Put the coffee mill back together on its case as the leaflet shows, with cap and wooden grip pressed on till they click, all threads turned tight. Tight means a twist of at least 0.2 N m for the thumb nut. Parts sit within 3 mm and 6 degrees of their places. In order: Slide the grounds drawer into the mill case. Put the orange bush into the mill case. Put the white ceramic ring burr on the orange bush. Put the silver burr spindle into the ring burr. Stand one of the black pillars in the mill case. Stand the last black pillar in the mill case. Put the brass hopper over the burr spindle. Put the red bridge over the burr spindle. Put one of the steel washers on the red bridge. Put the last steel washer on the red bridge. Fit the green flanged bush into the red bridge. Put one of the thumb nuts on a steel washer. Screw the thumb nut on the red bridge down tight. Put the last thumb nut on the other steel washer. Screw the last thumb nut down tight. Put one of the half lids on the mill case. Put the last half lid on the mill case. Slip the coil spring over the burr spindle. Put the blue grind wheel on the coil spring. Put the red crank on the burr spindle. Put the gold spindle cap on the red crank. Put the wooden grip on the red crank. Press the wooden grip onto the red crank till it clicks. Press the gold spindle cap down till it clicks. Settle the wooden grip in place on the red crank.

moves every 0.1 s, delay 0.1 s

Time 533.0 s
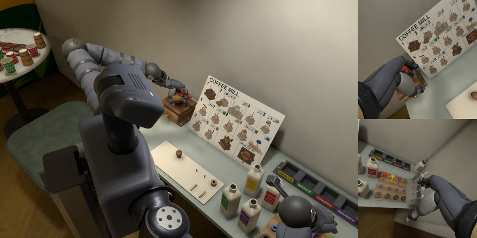C544 R582701342500600500591500541096t515488623i521606624m504606625r487607622l472604602e532674259 L494734512507599488414500449040t515481624i524426626m507426625r490460566l479461559e396654497

L501524455499535500500
L502524454498536500500
L502525454498536499500
L501527455499536499500
L500528458500533500500
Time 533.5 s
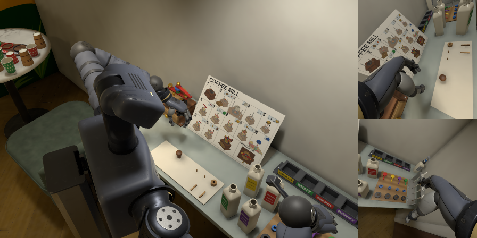C544 R582701342500600500591500541096t515488623i521606624m504606625r487607622l472604602e532674258 L494747488498599483401500512040t515481624i524426626m507426625r490460566l479461559e401660502

L501528463500529500500
L501528473499521500500
L500525483499514500500
L499520492
L499514498500502500500
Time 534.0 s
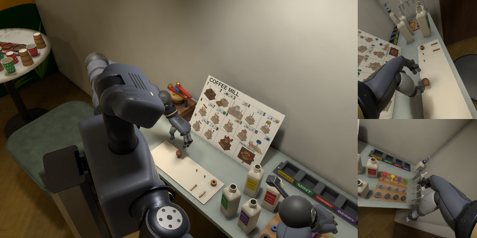C544 R582701342500600500591500541096t515488623i521606624m504606625r487607622l472604602e532674258 L494762473491598485414500550040t515481624i524426626m507426625r490460566l479461559e411676507

L500507500
L500502500
hold
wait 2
L500503500
L501508500
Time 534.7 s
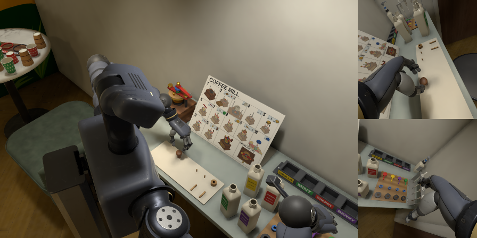C544 R582701342500600500591500541096t515488623i521606624m504606625r487607622l472604602e532674258 L494765472491598485414500551040t515481624i524426626m507426625r490460566l479461559e412678508

L501514500
L500518500501500500500
L500519500
L500516500
L500510500
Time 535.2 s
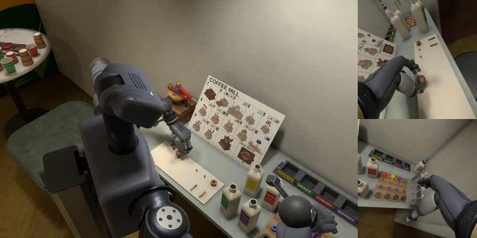C544 R582701342500600500591500541096t515488623i521606624m504606625r487607622l472604602e532674258 L495772472491598485414500551040t515481624i524426626m507426625r490460566l479461559e414682508

L500505500
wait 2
L500500500
hold
Lt500496500i500505499m500504500
Lt500495500i500506499m500505500
Li500505500m500505500
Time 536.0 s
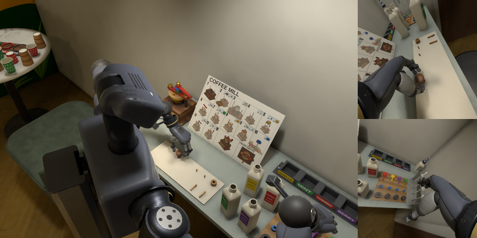C544 R582701342500600500591500541096t515488623i521606624m504606625r487607622l472604602e532674259 L495775472491599485414500551039t515480624i524426625m507426625r490460566l479461559e415684508

Lt500496500i500504500m500505500
Lt500497500i500504500m500505500
Lt500497500i500505500m500505500
Lt500497500m500505500
Lt500501500i499504500m500505500
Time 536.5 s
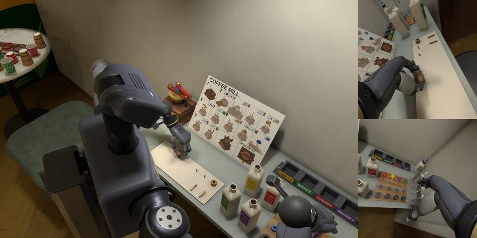C544 R582701342500600500591500541096t515488623i521606624m504606625r487607622l472604602e532674259 L495775472491599485414500551025t515474624i524434625m507434625r490460566l479461559e415684508

Lt500496499i499501499m500501499
Lt501490498i499502499m500502498r500500498l500500498
Lt502484496i499504499m499504498r500500497
Li499506499m499506498l501500497
Lt501487497i499508498m499507498r500500497
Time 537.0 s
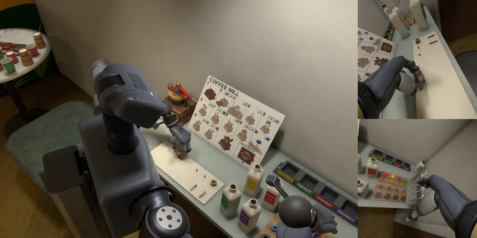C544 R582701342500600500591500541096t515488623i521606624m504606625r487607622l472604602e532674259 L495775472491599485414500551023t515473624i524435625m506435625r490460564l479461558e415684508

Lm500508497r500500497l501499497
Lr500500497
Lm500506498r500500497l500500498
Lr500500497l500500498
hold
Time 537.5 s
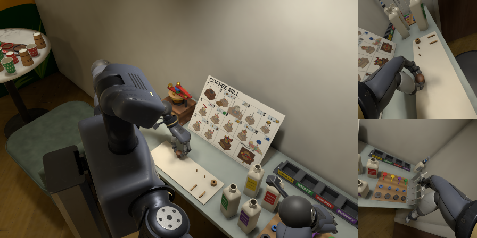C544 R582701342500600500591500541096t515488623i521606624m504606625r487607622l472604602e532674258 L495775472491599485414500551022t515473624i524436625m506436625r490460560l479460554e415684508

L499497500
L499494500t500487497r499499498l500499499
L500488501500498500500
L502482504500496500500
L503474512500490499500r500498499l500499499
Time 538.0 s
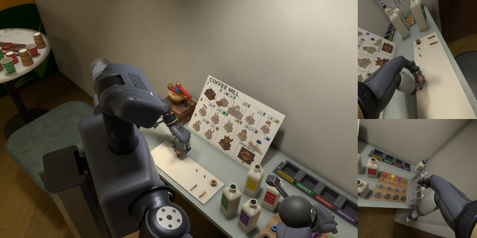C544 R582701342500600500591500541096t515488623i521606624m504606625r487607622l472604602e532674259 L494772473491599485413500550022t515473624i524436625m506436625r490459557l479459552e414682508

L504467521501483499500
L506463530501475499500
L508462535501469498500
L509462539502467498500
L510463540502466499500e485481491
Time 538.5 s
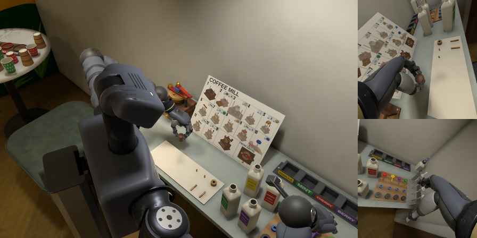C544 R582701342500600500591500541096t515488623i521606624m504606625r487607622l472604602e532674259 L497755485499599485401501516022t514473624i524436625m506436625r490458556l478458551e406668505

L510465541502464499500
L510467542503463499500
L511467543503463500500
L511467544503462500500
L511470543503463500500
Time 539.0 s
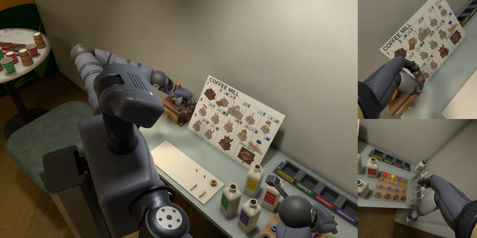C544 R582701342500600500591500541096t515488623i521606624m504606625r487607622l472604602e532674258 L503736508508599493412504453022t514473624i524436625m506436625r490458556l478458551e401662502

L511474541503464501500
L510479537502468501500
L509485531502473501500
L507495524502479502500
L505503517501484502500
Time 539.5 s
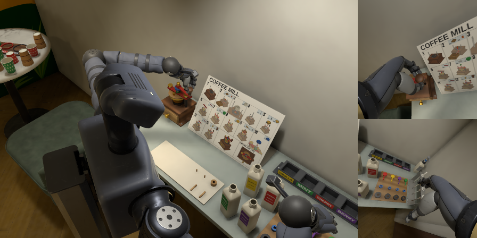C544 R582701342500600500591500541096t515488623i521606624m504606625r487607622l472604602e532674258 L508723529509600503455507411022t514473624i524436625m506436625r490458556l478458551e411672507

L503509509500491501500
L501511503
L499509500
L499503499501500500500
hold
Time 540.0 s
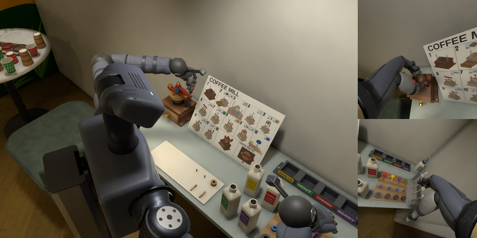C544 R582701342500600500591500541096t515488623i521606624m504606625r487607622l472604602e532674258 L509726534507600505469506405022t514473624i524436625m506436625r490458556l478458551e416677509

hold
L500501500
hold
hold
hold
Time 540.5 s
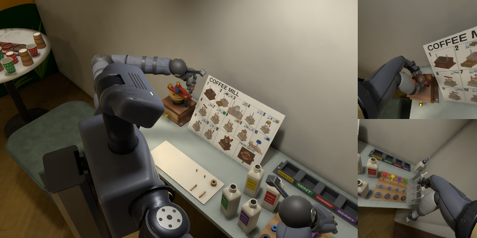C544 R582701342500600500591500541096t515488623i521606624m504606625r487607622l472604602e532674258 L509727534507600505469507405022t514473624i524436625m506436625r490458556l478458551e416677509

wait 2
L501501500500500501500
L500503500
L500504501
L499505501
L499506500
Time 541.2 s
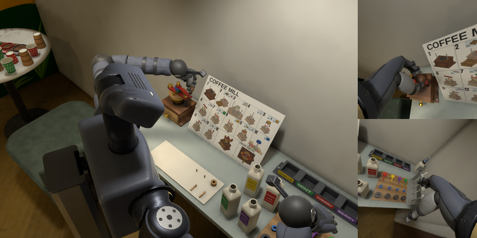C544 R582701342500600500591500541096t515488623i521606624m504606625r487607622l472604602e532674258 L509728534506600505469507405022t514473624i524436625m506436625r490458556l478458551e417678509

L499506500
L500504500
L500502501
hold
hold
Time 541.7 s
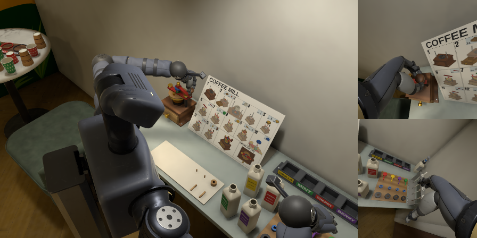C544 R582701342500600500591500541096t515488623i521606624m504606625r487607622l472604602e532674258 L509730534506600505469507405022t514473624i524436625m506436625r490458556l478458551e417678509

L500500500
hold
hold
hold
hold
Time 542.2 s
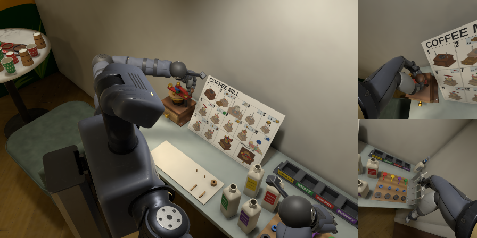C544 R582701342500600500591500541096t515488623i521606624m504606625r487607622l472604602e532674258 L509730534506600505469507405022t514473624i524436625m506436625r490458556l478458551e417678509

hold
L500501500
hold
L499503500
L499503500
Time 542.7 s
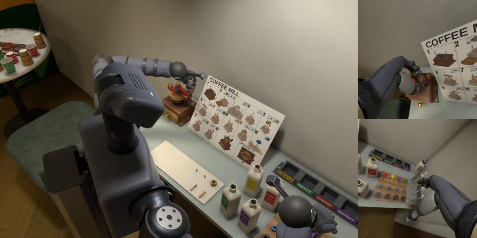C544 R582701342500600500591500541096t515488623i521606624m504606625r487607622l472604602e532674258 L509731534506600505469507405022t514473624i524436625m506436625r490458556l478458551e417678509

L500503500
L500502500
hold
hold
L500500500
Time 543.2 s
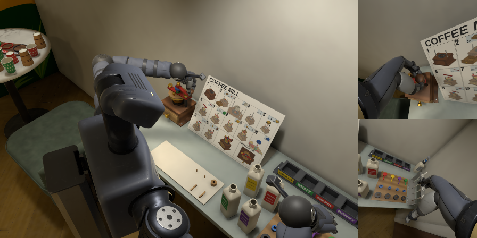C544 R582701342500600500591500541096t515488623i521606624m504606625r487607622l472604602e532674258 L509732534506600505469507405022t514473624i524436625m506436625r490458556l478458551e417679509

hold
hold
hold
hold
hold
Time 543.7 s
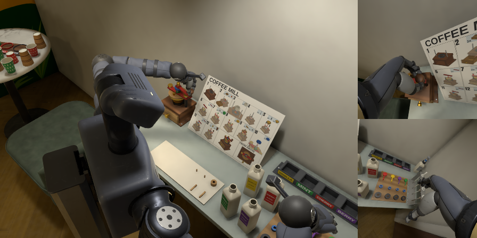C544 R582701342500600500591500541096t515488623i521606624m504606625r487607622l472604602e532674258 L509732534506600505469507405022t514473624i524436625m506436625r490458556l478458551e417679509

L501500501
L501501502501500501500t500487496r500499499
L502501502
L502501502501500501500
L501501501501500501500
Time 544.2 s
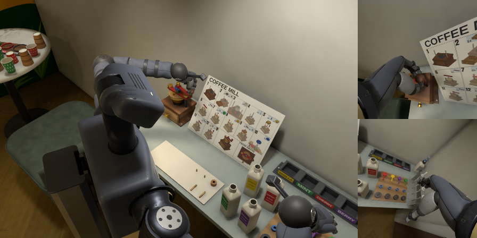C544 R582701342500600500591500541096t515488623i521606624m504606625r487607622l472604602e532674258 L509732535505600506469508405022t514473624i524436625m506436625r490457556l478458551e418679510

hold
hold
hold
hold
hold
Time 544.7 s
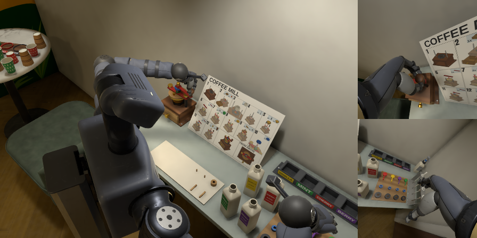C544 R582701342500600500591500541096t515488623i521606624m504606625r487607622l472604602e532674258 L510732535504600507469508405022t514473624i524436625m506436625r490457556l478458551e418680510

hold
Lt501489497i499506498m500505498
Lt500495499i500502499m500502499
Lt500501500i500499500m500499500
Lt500502500i500498500m500498500
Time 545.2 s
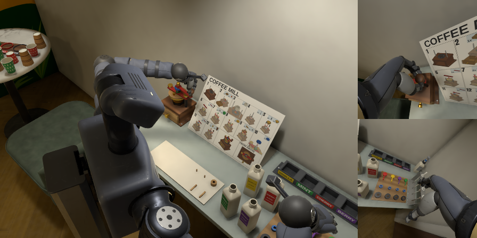C544 R582701342500600500591500541096t515488623i521606624m504606625r487607622l472604602e532674258 L509733535504600507469508405023t514473624i524435625m506436625r490457556l478458551e418680510

Lt500503500i500497500m500497500
Lt500504500i500496500m500496500
Lt501505500i500494500m500493500r500502504l500500502
Lt501503500l500501503
Lr500502507l501503504
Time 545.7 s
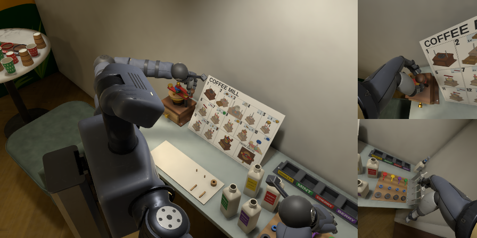C544 R582701342500600500591500541096t515488623i521606624m504606625r487607622l472604602e532674258 L509733535504600507469508405034t514479624i524429625m506429625r490458558l478459552e418680510

Ll501502505
Li500499500l500500503
Lr500500502l500500503
Lr500500502
L500497500r500500502
L500493500r500500502l500500501
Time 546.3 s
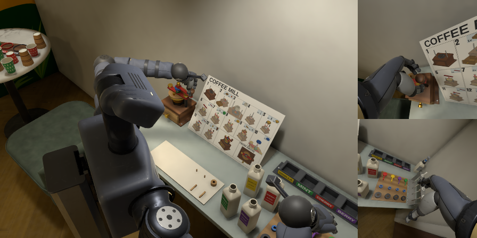C544 R582701342500600500591500541096t515488623i521606624m504606625r487607622l472604602e532674258 L509733535504600507469508405037t514479624i524427625m506427625r490460564l478461558e418680510

L500487500
L500481500
L499482500
L499486500
L500492500
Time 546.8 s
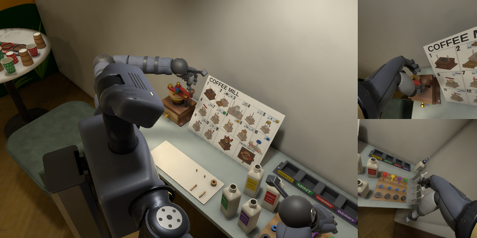C544 R582701342500600500591500541096t515488623i521606624m504606625r487607622l472604602e532674258 L509726535504600507468508405037t514479624i524427625m506427625r490460566l478461559e418679510

hold
hold
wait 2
Lt503499501i500498500
Lt522490500i501488501m500491502r500501504l501500501
Lt545469489i502461494m500470504r499496528l500501512
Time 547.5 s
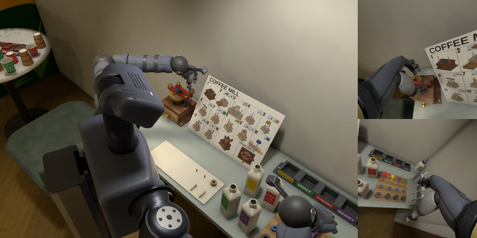C544 R582701342500600500591500541096t515488623i521606624m504606625r487607622l472604602e532674258 L509724535504600507469508405038t516479624i524426625m506427625r490460566l478461559e418678510

Lt550449473i502442481m499440492r495459552l494485536
Lt529438458i501448474m499438481r491407534l484444541
Lt498444459i500472482m498457479r491402502l479422516
Lt486465472i500490491r498436479l486437493
Lt490486490i500499500l495469483
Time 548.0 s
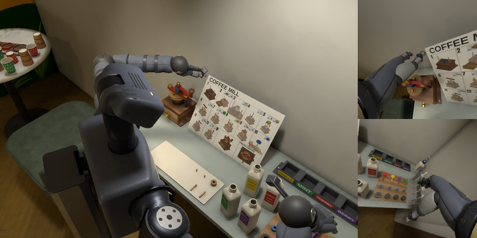C544 R582701342500600500591500541096t515488623i521606624m504606625r487607622l472604602e532674258 L509724535504600507469508405032t567405580i526361602m505354610r481367608l461398601e418678510

Lt496502503i496514512m500515510r502500500l499490492
Lt495518512i491545526m499559517r502538520l501510507
Lt486532513i491575523m501594490r505585508l509553513
Lt474543505i496573510m502582456r507592471l517577488
Lt470541495i500544499m501543452r506561448l515562462
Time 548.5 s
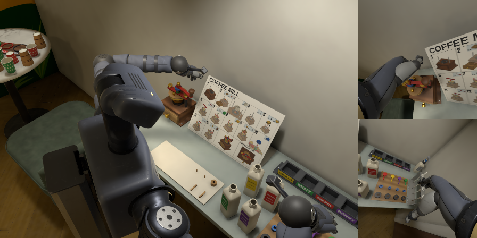C544 R582701342500600500591500541096t515488623i521606624m504606625r487607622l472604602e532674258 L509724535504600507469508405000t549420588i516419629m505433616r486422618l464416604e418678510

Lt479526493i500515497r503520462l513527462
Lt488514495i500503499m501501492r501503487
Lt495505497i500505499m501501497r500500494l501501494
L500497500t497503499l500500496
L500491500501502501500
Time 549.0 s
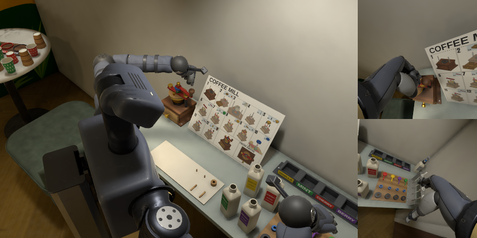C544 R582701342500600500591500541096t515488623i521606624m504606625r487607622l472604602e532674258 L509724535504600507469508405000t522455581i517449625m506456575r490460568l478462562e418678510

L500487500502506502500
L500486499504511503500
L501488498506517504500
L501491497508523505500
L501495497510527506500
